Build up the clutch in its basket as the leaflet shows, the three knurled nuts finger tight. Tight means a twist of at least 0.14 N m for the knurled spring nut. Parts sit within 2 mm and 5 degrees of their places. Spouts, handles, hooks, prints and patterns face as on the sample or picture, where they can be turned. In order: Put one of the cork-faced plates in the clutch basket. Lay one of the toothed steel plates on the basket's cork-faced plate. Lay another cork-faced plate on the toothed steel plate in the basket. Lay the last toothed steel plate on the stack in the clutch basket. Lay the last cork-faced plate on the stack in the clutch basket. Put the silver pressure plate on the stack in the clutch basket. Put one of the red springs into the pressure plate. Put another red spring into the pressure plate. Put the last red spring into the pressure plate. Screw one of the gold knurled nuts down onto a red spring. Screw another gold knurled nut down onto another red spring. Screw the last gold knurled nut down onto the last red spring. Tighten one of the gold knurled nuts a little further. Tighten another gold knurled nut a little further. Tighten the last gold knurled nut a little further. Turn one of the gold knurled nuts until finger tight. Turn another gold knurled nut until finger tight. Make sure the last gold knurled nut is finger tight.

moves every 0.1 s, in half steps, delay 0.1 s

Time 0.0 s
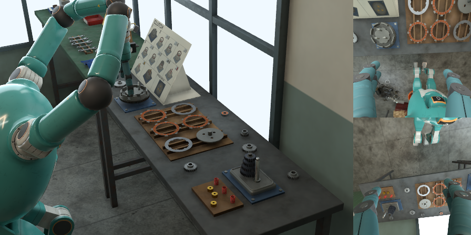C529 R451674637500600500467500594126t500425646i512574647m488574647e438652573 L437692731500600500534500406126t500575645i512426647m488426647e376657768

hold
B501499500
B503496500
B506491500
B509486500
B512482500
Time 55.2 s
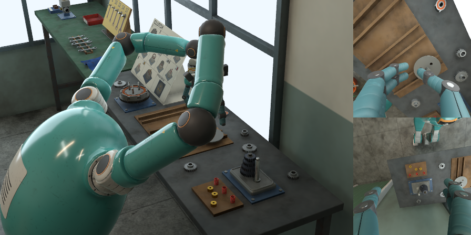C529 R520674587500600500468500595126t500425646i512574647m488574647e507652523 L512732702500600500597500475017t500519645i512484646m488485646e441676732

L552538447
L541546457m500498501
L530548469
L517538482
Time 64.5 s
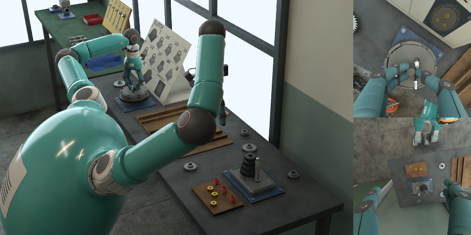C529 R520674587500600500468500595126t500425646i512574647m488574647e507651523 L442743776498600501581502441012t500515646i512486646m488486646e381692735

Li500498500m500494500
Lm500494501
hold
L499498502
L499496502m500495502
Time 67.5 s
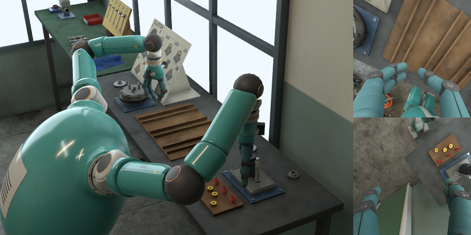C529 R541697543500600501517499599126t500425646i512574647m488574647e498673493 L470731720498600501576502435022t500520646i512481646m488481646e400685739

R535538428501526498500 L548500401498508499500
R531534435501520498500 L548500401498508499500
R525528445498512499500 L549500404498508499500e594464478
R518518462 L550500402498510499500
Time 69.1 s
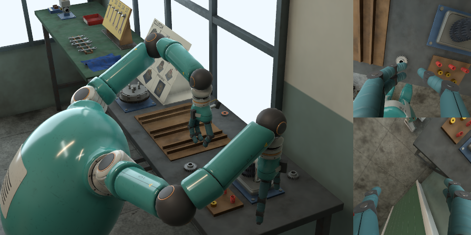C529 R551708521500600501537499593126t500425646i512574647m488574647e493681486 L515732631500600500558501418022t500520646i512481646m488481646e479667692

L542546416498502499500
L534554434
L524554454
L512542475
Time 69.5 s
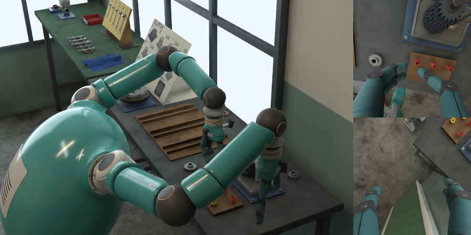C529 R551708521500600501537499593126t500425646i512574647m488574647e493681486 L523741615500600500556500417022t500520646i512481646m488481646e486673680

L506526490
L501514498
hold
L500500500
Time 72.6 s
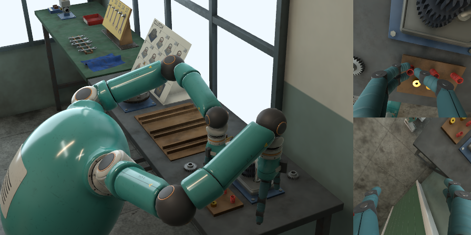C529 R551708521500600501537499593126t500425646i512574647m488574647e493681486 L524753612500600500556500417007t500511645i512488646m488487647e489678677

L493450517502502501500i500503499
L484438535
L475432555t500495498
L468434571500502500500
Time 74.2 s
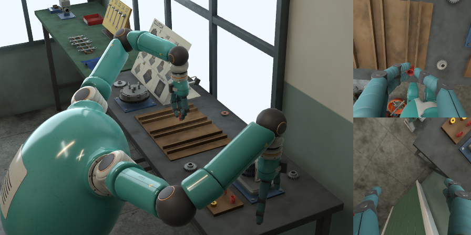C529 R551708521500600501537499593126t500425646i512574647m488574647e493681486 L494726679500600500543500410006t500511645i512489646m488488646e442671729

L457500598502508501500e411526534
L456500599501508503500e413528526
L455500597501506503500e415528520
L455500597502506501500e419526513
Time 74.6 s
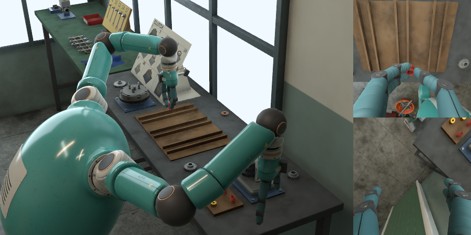C529 R551708521500600501537499593126t500425646i512574647m488574647e493681486 L482726703500600499538500408006t500511645i512489646m488488646e417679738

L456500599502508501500
L454500598500508500500
L454500598500506500500
L455500597502506501500
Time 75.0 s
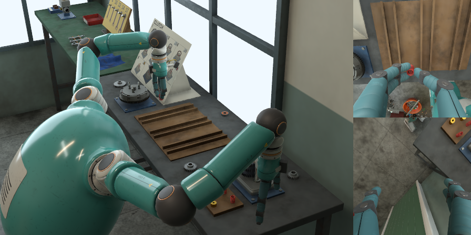C529 R551708521500600501537499593126t500425646i512574647m488574647e493681486 L472726725500600499533499406006t500511645i512489646m488488646e401684739

L455500597502508501500
L457500598502508501500
L456500599502508501500e466516494
L455500597500508500500e472516496
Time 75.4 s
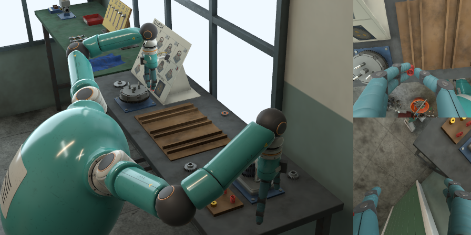C529 R551708521500600501537499593126t500425646i512574647m488574647e493681486 L464726743500600500528500404006t500511645i512489646m488488646e393686737

L455498597501506498500
L455500597503504499500
L457500593
L463502583502502501500
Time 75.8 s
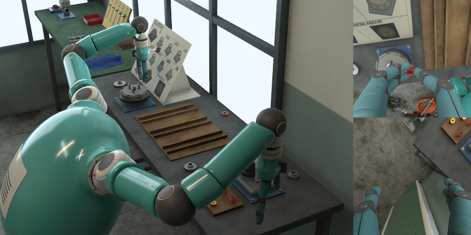C529 R551708521500600501537499593126t500425646i512574647m488574647e493681486 L452726767500600500525500403006t500511645i512489646m488488646e388689736

L470506568
L482508543
L489510523
hold
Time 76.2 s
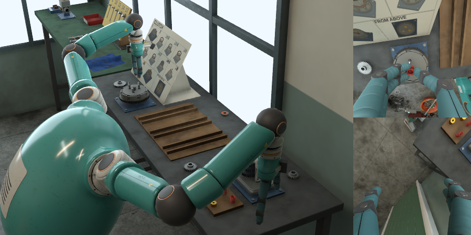C529 R551708521500600501537499593126t500425646i512574647m488574647e493681486 L448728778500600500524500403006t500511645i512489646m488488646e388688736

L499502502
hold
hold
hold
L500508500
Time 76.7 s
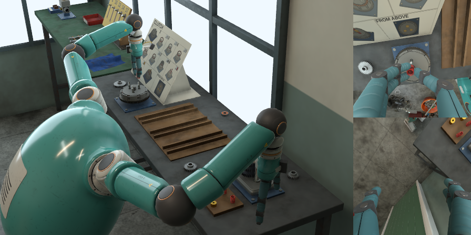C529 R551708521500600501537499593126t500425646i512574647m488574647e493681486 L447728778500600500524500403006t500511645i512489646m488488646e388688736

L501518498501500503500
L501530498
L500538500e496508500
L500540500e495512501
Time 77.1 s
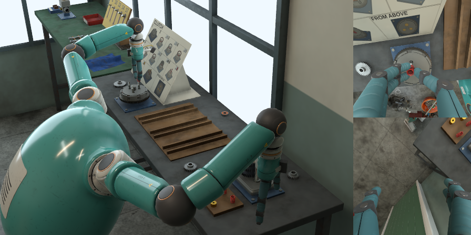C529 R551708521500600501537499593126t500425646i512574647m488574647e493681486 L448733778499600501524501403006t500511645i512489646m488488646e388688736

L500538500
L500530500
L500524500
hold
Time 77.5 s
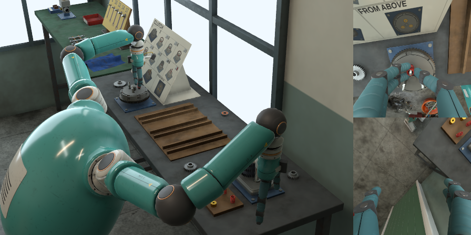C529 R551708521500600501537499593126t500425646i512574647m488574647e493681486 L447741778499600501524501403006t500511645i512489646m488488646e387690736

L500504500
L500500500
hold
Lt500496498i500502499m500504499
Lt500499500i500501500m500501500
Lt500501500i500499500m500499500
Lt500502500i500498500m500498500
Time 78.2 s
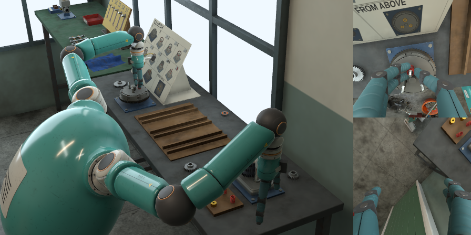C529 R551708521500600501537499593126t500425646i512574647m488574647e493681486 L447741778499600501524501403007t500512646i512489646m488487647e386690736

Lt500503500i500496500m500497500
Lt500503500m500497500
Lt500503500i500498500
Lm500500499
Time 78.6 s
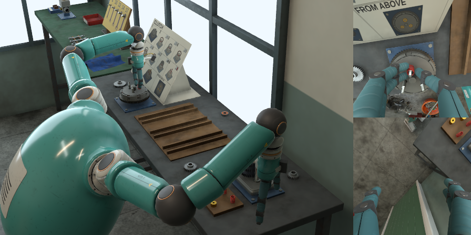C529 R551708521500600501537499593126t500425646i512574647m488574647e493681486 L448742778499600501524501403014t500516646i512485646m488484647e386690736

Lm500501500
Lt500501500i500499500
hold
Lm500499500
hold
L500498500t500503500i500497500m500497500
L500490500m500497500
L502480497
L506462485
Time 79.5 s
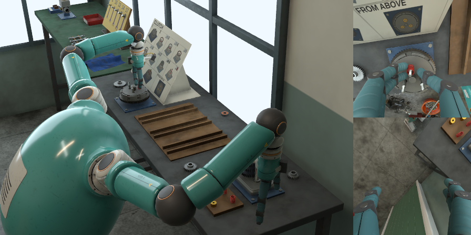C529 R551708521500600501537499593126t500425646i512574647m488574647e493681486 L447741778499600501524501403020t500519646i512482646m488482647e386690736

L513450470
L526462443
L538480418
L544492405
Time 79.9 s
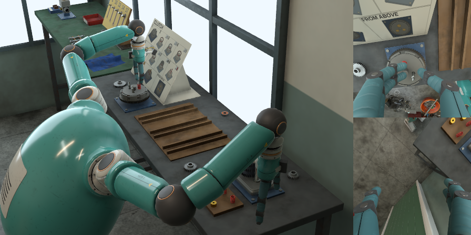C529 R551708521500600501537499593126t500425646i512574647m488574647e493681486 L451732771499600501524501403022t500520646i512481646m488481647e387689736

L545496403e516500505
L545500403e519502507
L545500403498502499500
L545500403498504499500
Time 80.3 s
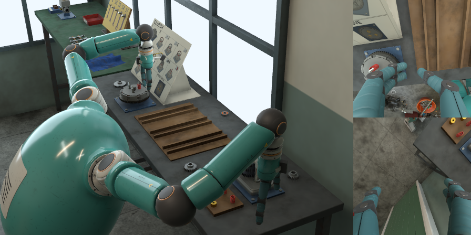C529 R551708521500600501537499593126t500425646i512574647m488574647e493681486 L461731750499600501524501403022t500520646i512481646m488481647e389689737

L546500402
L546500402500504500500
L545500403498504499500
L543500402498504499500
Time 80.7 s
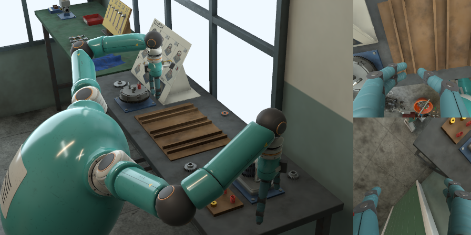C529 R551708521500600501537499593126t500425646i512574647m488574647e493681486 L471731728499600502521502402022t500520646i512481646m488481647e399685739

L546500402498504499500
L546500402
L545500403498504499500e580470489
L545500403
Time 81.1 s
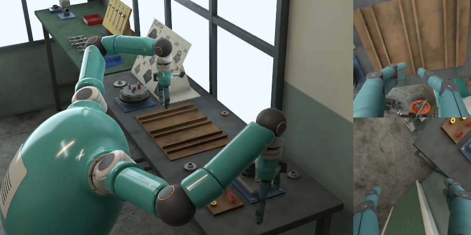C529 R551708521500600501537499593126t500425646i512574647m488574647e493681486 L482731704499600501518501402022t500520646i512481646m488481647e419679738

L545500403498504499500
L546502402
L546500402498504499500e592474461
L545498403e590474453
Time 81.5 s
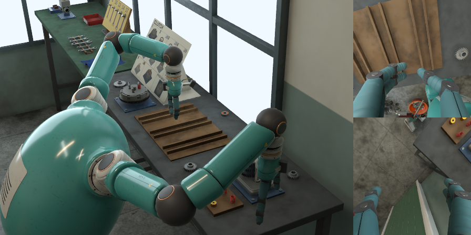C529 R551708521500600501537499593126t500425646i512574647m488574647e493681486 L490731685499600501516501401022t500520646i512481646m488481647e435675734

L543498402498504499500e589478446
L544500401498504499500e586480439
L546500402498504499500e583484433
L545500403500504500500e577490431
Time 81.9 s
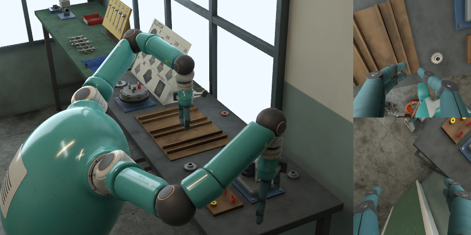C529 R551708521500600501537499593126t500425646i512574647m488574647e493681486 L500731663499600500513500401022t500520646i512481646m488481647e455669722

L545500403498504499500e572492424
L543500402498504499500e565494420
L543498402e561496415
L544500401499504497500e556500412
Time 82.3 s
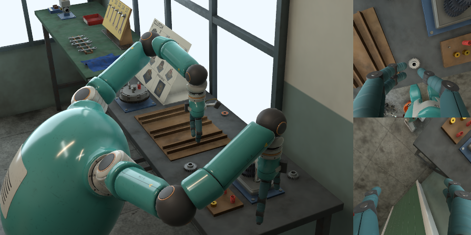C529 R551708521500600501537499593126t500425646i512574647m488574647e493681486 L510731642499600500510500401022t500520646i512481646m488481647e471667705

L545502403499504497500e548502410
L545508403
L544516405500502500500
L541532410
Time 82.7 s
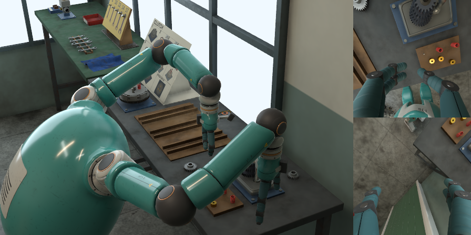C529 R551708521500600501537499593126t500425646i512574647m488574647e493681486 L520732621500600500508500400022t500520646i512481646m488481647e482668684

L537546420498502499500
L530554436
L520552454
L511540474
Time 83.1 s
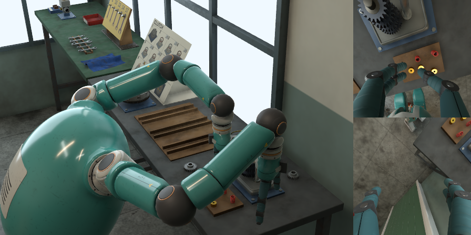C529 R551708521500600501537499593126t500425646i512574647m488574647e493681486 L529742602499600500507500400022t500520646i512481646m488481647e490678664

L505526491
L501514498
L500504500
hold
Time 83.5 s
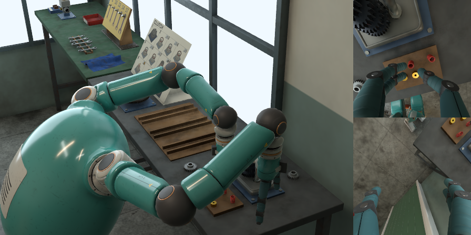C529 R551708521500600501537499593126t500425646i512574647m488574647e493681486 L530747600500600500507500400022t500520646i512481646m488481647e491680663

hold
hold
L500506500
L500516500
L500526500
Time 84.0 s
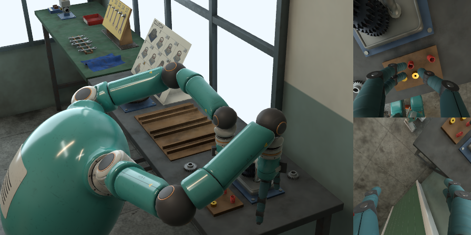C529 R551708521500600501537499593126t500425646i512574647m488574647e493681486 L530749600500600500507500400022t500520646i512481646m488481647e491681663

L502530501
L500528500
L500520500
hold
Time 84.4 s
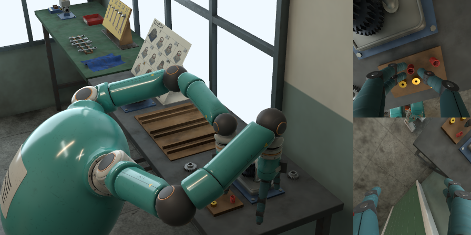C529 R551708521500600501537499593126t500425646i512574647m488574647e493681486 L530754600500600500507500400022t500520646i512481646m488481647e492683663

L500502500
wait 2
Lt500495500i500503500m500504500
Lt500494500i500504500m500505500
Lt500494500i500504500m500505500
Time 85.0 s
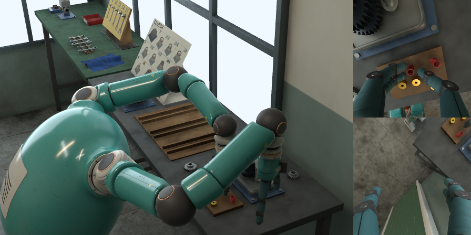C529 R551708521500600501537499593126t500425646i512574647m488574647e493681486 L530755600500600500507500400018t500518646i512482646m488483647e492684663

Lt500494500i500504500m500505500
Lt500494500i500504500m500505500
Lt500494500i500504500m500505500
Lt500500499i500505500m500500499
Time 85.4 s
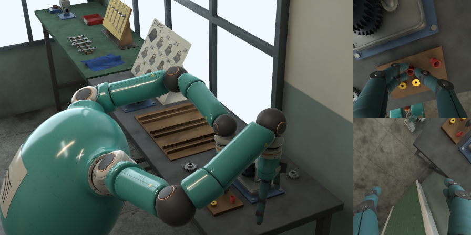C529 R551708521500600501537499593126t500425646i512574647m488574647e493681486 L530755600500600500507500400008t500512646i512487647m488487647e492684663

Lt500496498i500502499m500504498
Lt500493496i500503498m500506497
Lt500494498i500501499m500504499
hold
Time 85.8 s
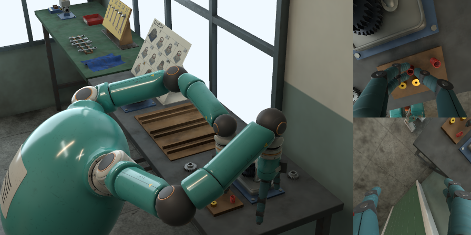C529 R551708521500600501537499593126t500425646i512574647m488574647e493681486 L530755600500600500507500400006t500511645i512487646m488488647e492684663

L500492500i500502499
L499480502i500503499e496484500
L499464506e492472502
L493452512e490470513
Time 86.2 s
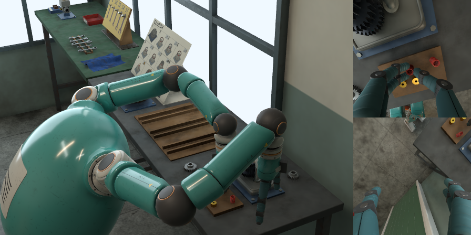C529 R551708521500600501537499593126t500425646i512574647m488574647e493681486 L530753600500600500507500400006t500510646i512487646m488487647e492682663

L484440532
L473434551
L466434566
L461440575
